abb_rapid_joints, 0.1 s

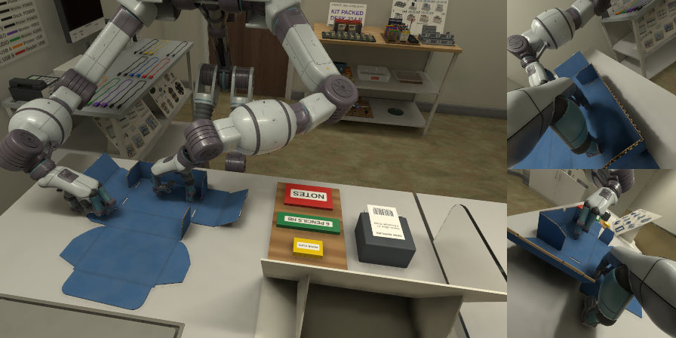R joints 67 30 -34 75 83 -80 -68, 772 -169 2, 1 11 -99, 6 99 11, 25, tips 24 26 133, 25 90 135, 9 54 93. L joints 81 37 -68 95 87 -63 -48, 672 30 22, 2 0 -100, 5 100 0, 52, tips 22 -8 153, 21 -105 154, 8 -54 91. Torso joints 433. Base. Camera 1353 363 681, -79 -11 -61, -16 99 3
T_ROB_R: MoveAbsJ [67.0,30.5,-34.0,75.3,83.1,-79.9,-67.6], vmax, fine, tool0;
T_ROB_R: g_MoveTo 25.4;
T_ROB_R: Set_thumb [24.2,26.4,132.9];
T_ROB_R: Set_index [24.8,90.2,135.1];
T_ROB_R: Set_middle [8.7,54.2,93.0];
T_ROB_L: MoveAbsJ [80.6,37.1,-67.5,95.2,87.2,-63.1,-47.5], vmax, fine, tool0;
T_ROB_L: g_MoveTo 51.5;
T_ROB_L: Set_thumb [21.9,-7.6,153.3];
T_ROB_L: Set_index [20.9,-104.8,154.3];
T_ROB_L: Set_middle [8.3,-54.2,91.4];
Set_torso [433.2];
Set_base [0.0,0.0,0.0];

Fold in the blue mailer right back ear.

T_ROB_R: MoveAbsJ [67.3,29.5,-34.4,74.6,82.5,-79.6,-67.4], vmax, fine, tool0;
T_ROB_R: g_MoveTo 25.5;
T_ROB_R: Set_thumb [23.7,26.5,133.2];
T_ROB_R: Set_index [24.8,90.3,135.2];
T_ROB_R: Set_middle [7.9,54.1,93.1];
T_ROB_L: MoveAbsJ [79.6,36.8,-67.9,93.6,87.1,-62.2,-49.1], vmax, fine, tool0;
T_ROB_L: g_MoveTo 49.0;
T_ROB_L: Set_thumb [21.7,-10.0,153.6];
T_ROB_L: Set_index [21.2,-105.4,154.7];
T_ROB_L: Set_middle [8.3,-54.2,91.6];
Set_torso [432.2];
